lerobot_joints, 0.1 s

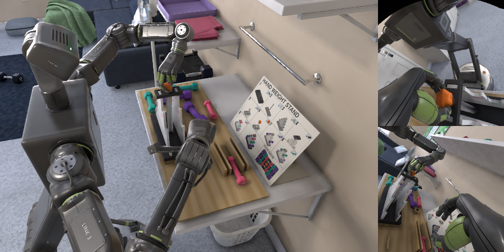R joints 97 78 -78 125 122 -41 -21, 398 -155 358, 21 42 -88, 40 79 47, 35, tips 15 22 124, 24 72 125, 6 72 125, -10 40 66, -21 39 60. L joints 110 51 -98 86 139 -107 -99, 401 248 312, 0 -1 -100, 80 60 0, 34, tips 16 -23 124, 24 -72 125, 6 -72 125, -10 -43 56, -22 -42 51. Torso joints 454. Base. Camera 196 -733 953, 22 72 -66, 96 -29 -1
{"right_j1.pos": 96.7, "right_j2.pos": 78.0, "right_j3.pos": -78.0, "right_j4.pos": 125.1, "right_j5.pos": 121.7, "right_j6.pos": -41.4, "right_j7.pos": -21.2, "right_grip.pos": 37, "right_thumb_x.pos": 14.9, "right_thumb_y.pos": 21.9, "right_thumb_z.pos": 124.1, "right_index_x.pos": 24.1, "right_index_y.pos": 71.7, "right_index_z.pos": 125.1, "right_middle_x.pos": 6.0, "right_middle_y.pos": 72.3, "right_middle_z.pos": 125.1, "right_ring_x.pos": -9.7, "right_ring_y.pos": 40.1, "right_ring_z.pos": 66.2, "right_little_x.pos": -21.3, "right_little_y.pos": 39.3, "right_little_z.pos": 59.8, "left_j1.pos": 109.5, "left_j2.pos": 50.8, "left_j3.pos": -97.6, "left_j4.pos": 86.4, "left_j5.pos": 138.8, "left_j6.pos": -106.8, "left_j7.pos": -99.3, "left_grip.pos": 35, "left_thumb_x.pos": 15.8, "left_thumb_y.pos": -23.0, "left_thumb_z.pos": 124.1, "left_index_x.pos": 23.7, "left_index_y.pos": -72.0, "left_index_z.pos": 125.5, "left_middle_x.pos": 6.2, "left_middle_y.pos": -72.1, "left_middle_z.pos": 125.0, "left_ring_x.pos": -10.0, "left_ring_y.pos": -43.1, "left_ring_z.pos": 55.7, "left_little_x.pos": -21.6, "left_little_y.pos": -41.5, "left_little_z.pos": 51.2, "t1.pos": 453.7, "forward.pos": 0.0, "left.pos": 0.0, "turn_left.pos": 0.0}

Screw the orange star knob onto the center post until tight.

{"right_j1.pos": 96.7, "right_j2.pos": 78.1, "right_j3.pos": -78.0, "right_j4.pos": 125.1, "right_j5.pos": 121.7, "right_j6.pos": -41.4, "right_j7.pos": -21.2, "right_grip.pos": 37, "right_thumb_x.pos": 14.7, "right_thumb_y.pos": 21.7, "right_thumb_z.pos": 124.1, "right_index_x.pos": 24.1, "right_index_y.pos": 71.5, "right_index_z.pos": 125.1, "right_middle_x.pos": 6.0, "right_middle_y.pos": 72.0, "right_middle_z.pos": 125.2, "right_ring_x.pos": -9.7, "right_ring_y.pos": 40.1, "right_ring_z.pos": 66.2, "right_little_x.pos": -21.2, "right_little_y.pos": 39.3, "right_little_z.pos": 59.9, "left_j1.pos": 112.2, "left_j2.pos": 45.4, "left_j3.pos": -102.3, "left_j4.pos": 84.6, "left_j5.pos": 138.0, "left_j6.pos": -113.5, "left_j7.pos": -114.8, "left_grip.pos": 37, "left_thumb_x.pos": 15.9, "left_thumb_y.pos": -20.8, "left_thumb_z.pos": 124.1, "left_index_x.pos": 23.7, "left_index_y.pos": -73.9, "left_index_z.pos": 125.4, "left_middle_x.pos": 6.2, "left_middle_y.pos": -74.1, "left_middle_z.pos": 124.9, "left_ring_x.pos": -9.9, "left_ring_y.pos": -42.8, "left_ring_z.pos": 55.8, "left_little_x.pos": -21.1, "left_little_y.pos": -41.0, "left_little_z.pos": 51.9, "t1.pos": 453.9, "forward.pos": 0.0, "left.pos": 0.0, "turn_left.pos": 0.0}
